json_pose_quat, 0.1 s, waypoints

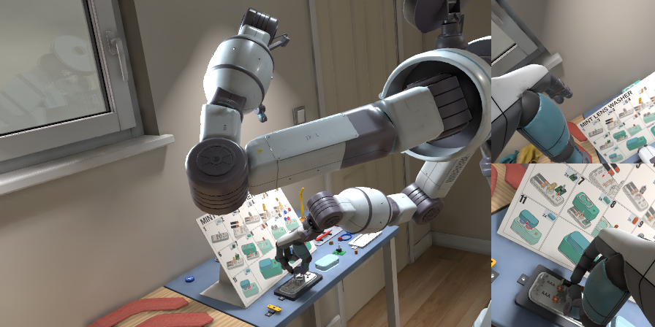R 495 186 50, 4 0 -100, 100 0 4, 0, tips 25 43 132, 28 68 135, 9 56 79. L 536 272 560, 0 0 -100, -100 0 0, 119, tips 22 14 152, 30 -130 154, 6 -130 154. Base. Camera -348 1169 740, 69 -69 -24, -72 -68 -14
{"right": {"position": [0.495, 0.186, 0.050], "rotation": [0.014, 0.707, 0.707, 0.014], "gripper": 0.000, "thumb": [0.025, 0.043, 0.132], "index": [0.028, 0.068, 0.135], "middle": [0.009, 0.056, 0.079]}, "left": {"position": [0.536, 0.272, 0.560], "rotation": [0.001, 0.707, -0.707, 0.000], "gripper": 0.119, "thumb": [0.022, 0.014, 0.152], "index": [0.030, -0.130, 0.154], "middle": [0.006, -0.130, 0.154]}, "base": [0.000, 0.000, 0.000]}

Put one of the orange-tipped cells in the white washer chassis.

{"right": {"position": [0.500, 0.203, 0.050], "rotation": [0.014, 0.742, 0.670, 0.014], "gripper": 0.001, "thumb": [0.024, 0.046, 0.132], "index": [0.028, 0.064, 0.133], "middle": [0.009, 0.055, 0.079]}, "left": {"position": [0.535, 0.272, 0.560]}, "base": [0.000, 0.000, 0.001]}
